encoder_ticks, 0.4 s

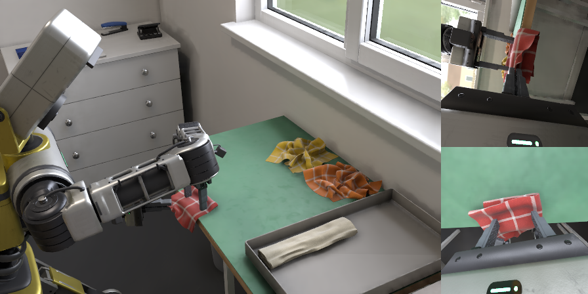R joints 99 4 -111 82 -77 72 65, 436 37 19, 0 0 -100, 16 -99 0, 68. L joints -23 29 -34 126 -73 -21 172, 367 81 -2, 92 -39 -3, -3 1 -100, 3. Torso joints 298. Base. Camera 20 -1078 875, 35 79 -50, 90 -44 -5
3178,2092,790,2985,1167,2863,2792,68,1790,2377,1658,3484,1216,1813,4007,3,298,0,0,2048

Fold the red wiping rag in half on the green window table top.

3174,2091,787,2983,1164,2860,2792,68,1790,2378,1659,3484,1215,1813,4009,3,298,0,0,2048
